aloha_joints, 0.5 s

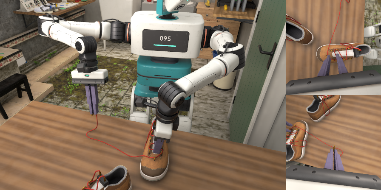R joints 113 64 -107 121 -87 78 61, 433 -254 153, 21 8 -97, -6 -99 -9, 5. L joints 97 3 -106 50 -63 85 134, 540 10 104, -17 -12 -98, -98 0 17, 24. Torso joints 319. Base. Camera 1118 31 695, -83 -11 -54, -14 99 1
[1.696, 0.055, -1.842, 0.870, -1.092, 1.490, 2.344, 0.19, 1.979, 1.115, -1.863, 2.120, -1.518, 1.361, 1.065, 0.04, 0.319, 0.000, 0.000, 0.000]

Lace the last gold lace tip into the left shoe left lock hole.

[1.698, 0.056, -1.841, 0.872, -1.091, 1.491, 2.345, 0.19, 1.827, 0.854, -1.797, 1.815, -1.317, 1.172, 0.134, 0.05, 0.318, 0.000, 0.000, 0.000]
